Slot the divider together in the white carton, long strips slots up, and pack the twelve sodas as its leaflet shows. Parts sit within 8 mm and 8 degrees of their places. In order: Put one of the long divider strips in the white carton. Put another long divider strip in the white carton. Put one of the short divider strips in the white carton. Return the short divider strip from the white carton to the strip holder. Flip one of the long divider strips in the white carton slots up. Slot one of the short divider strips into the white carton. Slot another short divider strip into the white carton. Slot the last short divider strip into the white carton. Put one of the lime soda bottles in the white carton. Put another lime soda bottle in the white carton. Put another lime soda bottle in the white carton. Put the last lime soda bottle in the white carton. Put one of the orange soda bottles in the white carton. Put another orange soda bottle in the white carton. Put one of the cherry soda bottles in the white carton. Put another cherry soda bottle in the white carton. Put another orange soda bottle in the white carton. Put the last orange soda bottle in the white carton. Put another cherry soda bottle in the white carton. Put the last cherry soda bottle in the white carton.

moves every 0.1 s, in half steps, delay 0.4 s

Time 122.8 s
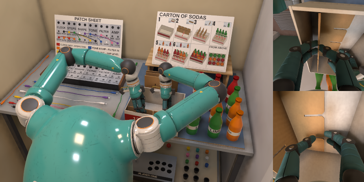C539 R535732491504597475527523593024t500484645i512522647m488530647e576662446 L505714478528594483530509595000t500508644i512494645m488494646e417655509

L500520500
L500526500
hold
hold
hold
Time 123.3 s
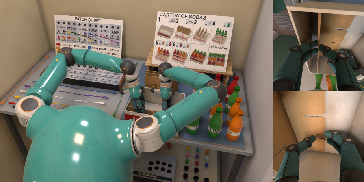C539 R535732491504597475527523593024t500484645i512522647m488530647e576661446 L505715478529594483530508595000t500507644i512494645m488494646e417655509

hold
R502502500
hold
R502502500
R502502500
hold
R500502500
R500502498498500502500
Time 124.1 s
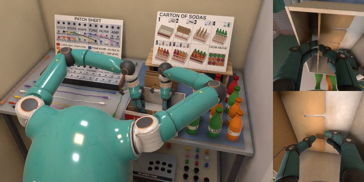C539 R535732490504597475527523593024t500484645i512522647m488530647e576662446 L505715478529594483530508595000t500507643i512493645m488494646e417656509

R501502496495502503500
R501502496495502503500
R501502496496500501500
R499502496496500501500
Ri500499499
Ri500497499
Ri500494498
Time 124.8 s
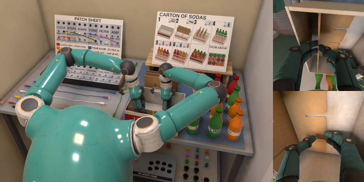C539 R535732489502596472527526593025t500484645i512523647m488530647e576662446 L505715478529594483530508595000t500507643i512493645m488494646e417656509

Ri500492498
Ri500490498
R500500500496498499500i500488498
R500500500492498501500i500487497
R500500498492498501500i500486497
R501500496492498501500i500485496
R499500496492498501500
